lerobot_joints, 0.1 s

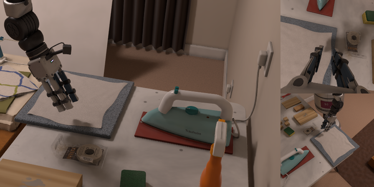R joints -17 46 127 -102 28 -15, 459 11 89, 34 -37 -86, -73 -68 0, 34. Torso joints 65. Camera 14 -976 764, 51 69 -51, 83 -55 8
{"j1.pos": -17.2, "j2.pos": 45.7, "j3.pos": 126.8, "j4.pos": -102.5, "j5.pos": 27.7, "j6.pos": -15.0, "grip.pos": 28, "t1.pos": 65.3}

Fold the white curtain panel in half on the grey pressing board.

{"j1.pos": -15.3, "j2.pos": 51.6, "j3.pos": 125.9, "j4.pos": -113.2, "j5.pos": 29.1, "j6.pos": -4.9, "grip.pos": 28, "t1.pos": 65.2}
